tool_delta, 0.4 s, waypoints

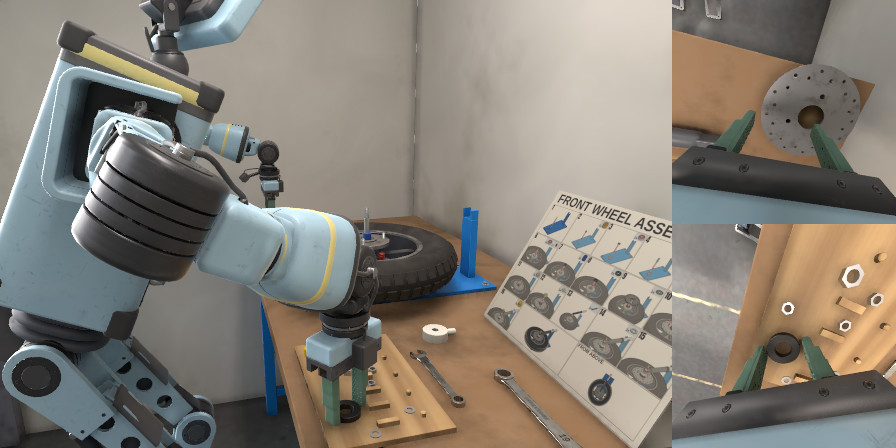R 7 425 616, 0 100 0, 65 0 76, 49. L -226 363 1585, -3 100 5, -25 -6 97, 78. Base. Camera 449, 0 25 97, 100 2 0

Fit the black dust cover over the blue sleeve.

R500500500499500500490 L500500500 B500500500
